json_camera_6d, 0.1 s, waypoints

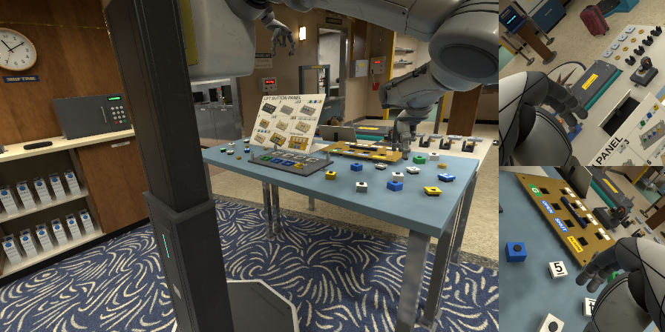R 478 -48 755, 9 94 33, 35 -34 87, 73, tips 11 3 134, 26 93 136, 6 93 135, -11 43 72. L 163 -540 1135, 10 94 33, -91 22 -36, 73, tips 11 -3 134, 26 -93 135, 6 -93 135, -11 -43 72. Base. Camera 1196, -9 -94 -33
{"right": {"position": [0.478, -0.048, 0.755], "rotation": [-0.932, -0.041, 0.361, 0.353, -0.336, 0.873], "gripper": 0.073, "thumb": [0.011, 0.003, 0.134], "index": [0.026, 0.093, 0.136], "middle": [0.006, 0.093, 0.135], "ring": [-0.011, 0.043, 0.072]}, "left": {"position": [0.163, -0.540, 1.135], "rotation": [0.412, 0.267, -0.871, -0.906, 0.220, -0.362], "gripper": 0.073, "thumb": [0.011, -0.003, 0.134], "index": [0.026, -0.093, 0.135], "middle": [0.006, -0.093, 0.135], "ring": [-0.011, -0.043, 0.072]}, "base": [0.000, 0.000, 0.000]}

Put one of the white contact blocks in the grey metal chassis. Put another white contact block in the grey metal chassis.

{"right": {"position": [0.480, -0.019, 0.764], "rotation": [-0.930, -0.032, 0.366, 0.355, -0.338, 0.872], "gripper": 0.055, "thumb": [0.012, 0.013, 0.134], "index": [0.026, 0.083, 0.136], "middle": [0.006, 0.083, 0.135], "ring": [-0.011, 0.044, 0.071]}, "left": {"position": [0.126, -0.495, 1.167], "rotation": [0.274, 0.294, -0.916, -0.958, 0.170, -0.232], "gripper": 0.055, "thumb": [0.013, -0.013, 0.134], "index": [0.026, -0.082, 0.135], "middle": [0.006, -0.083, 0.135], "ring": [-0.011, -0.044, 0.071]}, "base": [0.000, -0.001, 0.001]}
